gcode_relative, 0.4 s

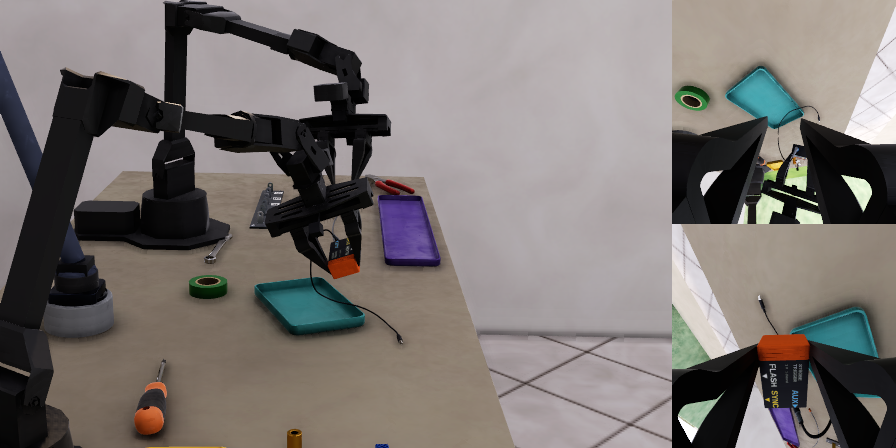R 388 -29 119, 37 22 -90, -93 10 -36, 39. L 387 206 180, -2 -49 -87, 96 -25 12, 30. Camera 388 -1291 538, -1 96 -28, 100 1 2

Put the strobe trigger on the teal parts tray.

T1 G91 G1 X-33.5 Y33.1 Z-31.0 A-1.7 B14.8 C-32.9 S29.4
T2 G91 G1 X-5.6 Y29.2 Z-2.8 A3.1 B0.5 C3.3 S29.7
